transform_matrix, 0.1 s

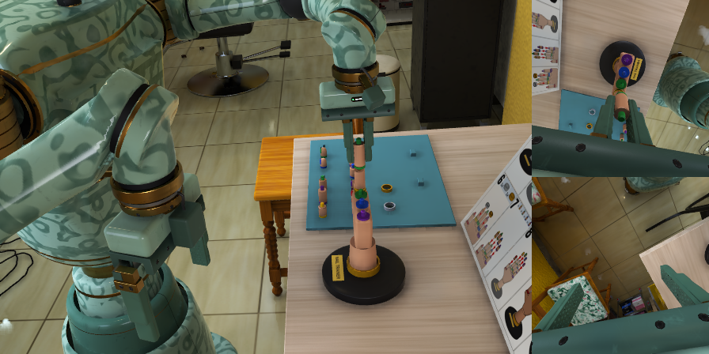R 440 -363 1044, 0 0 -100, 0 100 0, 110. L 549 44 999, 2 0 -100, -95 -30 -2, 17. Base. Camera 741 -744 1463, -36 77 -52, 93 36 -11
right matrix: -1.000 -0.001 -0.001 0.440 -0.001 1.000 -0.001 -0.363 0.001 -0.001 -1.000 1.044; gripper: 0.110
left matrix: 0.299 -0.954 0.020 0.549 -0.954 -0.299 -0.004 0.044 0.010 -0.018 -1.000 0.999; gripper: 0.017
base: 0.000 0.000 0.000

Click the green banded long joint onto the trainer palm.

right matrix: -1.000 -0.001 0.000 0.440 -0.001 1.000 -0.001 -0.363 0.000 -0.001 -1.000 1.044
left matrix: 0.299 -0.954 0.027 0.550 -0.954 -0.299 -0.014 0.043 0.021 -0.022 -1.000 0.990; gripper: 0.000
